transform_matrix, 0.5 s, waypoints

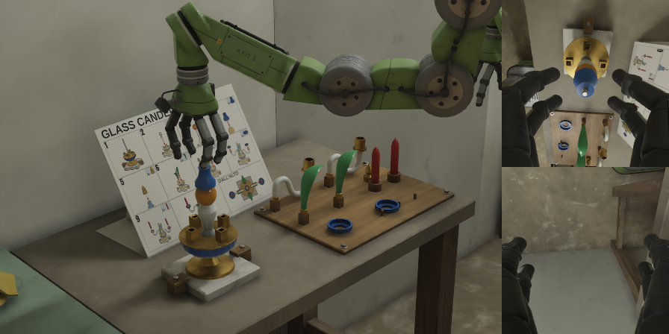R 390 -424 975, 0 0 -100, 6 100 0, 126, tips 18 -74 147, 18 74 147, -18 74 147, -18 -74 147. L 475 492 1062, -2 2 -100, 100 3 -2, 58, tips 18 37 147, 18 -36 147, -18 -36 147, -18 36 147. Base. Camera -709 1431 1692, 68 -62 -40, -68 -73 -3
right matrix: -0.998 0.057 -0.002 0.390 0.057 0.998 0.003 -0.424 0.002 0.002 -1.000 0.975; gripper: 0.126; thumb: 0.018 -0.074 0.147; index: 0.018 0.074 0.147; middle: -0.018 0.074 0.147; ring: -0.018 -0.074 0.147
left matrix: -0.033 0.999 -0.016 0.475 0.999 0.034 0.016 0.492 0.016 -0.015 -1.000 1.062; gripper: 0.058; thumb: 0.018 0.037 0.147; index: 0.018 -0.036 0.147; middle: -0.018 -0.036 0.147; ring: -0.018 0.036 0.147
base: 0.000 0.000 0.000

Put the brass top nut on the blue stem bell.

right matrix: -0.999 0.047 -0.002 0.390 0.047 0.999 0.001 -0.424 0.002 0.001 -1.000 0.975
left matrix: -0.463 0.886 -0.001 0.481 0.886 0.463 0.014 0.437 0.013 0.005 -1.000 1.091; gripper: 0.098; thumb: 0.018 0.057 0.147; index: 0.018 -0.057 0.147; middle: -0.018 -0.057 0.147; ring: -0.018 0.057 0.147
